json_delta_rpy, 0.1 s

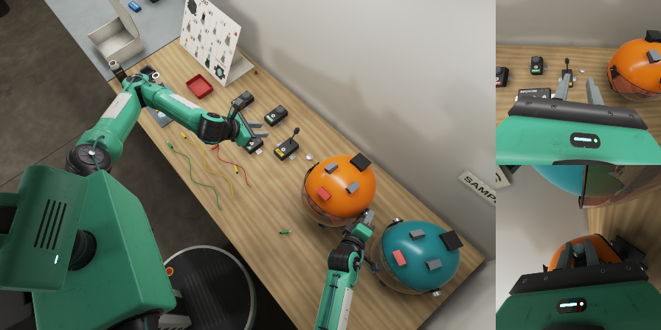R 752 -144 159, 81 44 -39, -39 -9 -92, 25. L 575 247 300, 76 0 -65, 0 -100 0, 33. Base. Camera 367 -309 1205, 11 45 -89, 89 -44 -12

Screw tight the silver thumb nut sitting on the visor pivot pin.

{"right": {"position": {"x": 0.2, "y": -0.1, "z": -0.4}, "rotation": {"roll": -1.7, "pitch": 7.9, "yaw": -0.4}, "grip": 0.19}, "left": {"position": {"x": 0.2, "y": 0.5, "z": -0.2}}}
